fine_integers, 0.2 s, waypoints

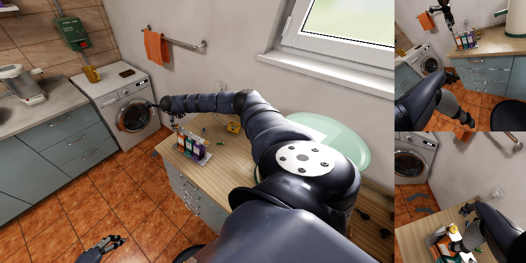R 631 -394 202, 0 0 -100, 61 -79 0, 75, tips 15 3 124, 23 93 126, 6 93 125, -10 40 66, -22 39 60. L 304 120 145, -18 -29 -94, -66 74 -10, 96, tips 15 12 123, 21 -106 124, 4 -106 125, -13 -107 122, -28 -104 102. Base. Head -44 47. Camera 108 -55 778, 49 -47 -73, -69 -72 0
63107,-39379,20190,-29704,-10090,-4,7518,1538,267,12445,2344,9268,12551,607,9301,12533,-1006,4019,6582,-2153,3893,5972,30375,12005,14508,9971,-26753,3065,9600,1504,1200,12308,2110,-10565,12424,398,-10619,12530,-1255,-10691,12154,-2814,-10437,10222,0,0,0,-7664,8212

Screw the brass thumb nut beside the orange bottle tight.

62977,-39392,19272,-29184,-11503,0,5411,1538,1567,12445,2344,8168,12551,607,8101,12533,-1013,4019,6581,-2125,3895,5988,30371,11988,14513,9973,-26751,3057,9600,1502,1198,12309,2112,-10565,12424,398,-10619,12530,-1257,-10691,12154,-2815,-10436,10223,3,0,-2,-7661,8212
